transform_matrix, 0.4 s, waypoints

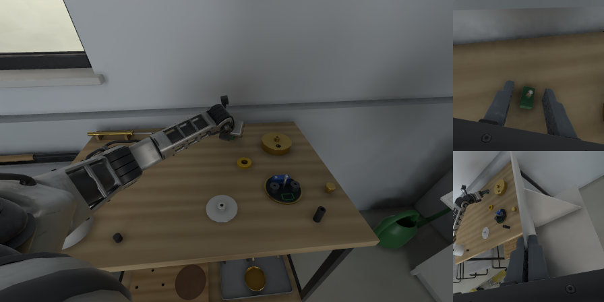R 481 -454 1151, 34 68 -65, 50 -72 -49, 3. L 663 348 824, 69 16 -71, 23 -97 0, 39. Base. Head 31 39. Camera 114 44 1242, 67 40 -63, 52 -86 0
right matrix: 0.798 0.496 0.344 0.481 0.153 -0.717 0.680 -0.454 0.583 -0.489 -0.648 1.151; gripper: 0.003
left matrix: 0.688 0.225 0.690 0.663 0.157 -0.974 0.162 0.348 0.709 -0.003 -0.706 0.824; gripper: 0.039
base: 0.000 0.000 0.000
head: 0.542 0.680

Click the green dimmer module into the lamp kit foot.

right matrix: 0.799 0.495 0.342 0.480 0.151 -0.716 0.682 -0.454 0.582 -0.493 -0.646 1.152; gripper: 0.000
left matrix: 0.688 0.225 0.690 0.662 0.157 -0.974 0.161 0.347 0.709 -0.002 -0.706 0.826; gripper: 0.007
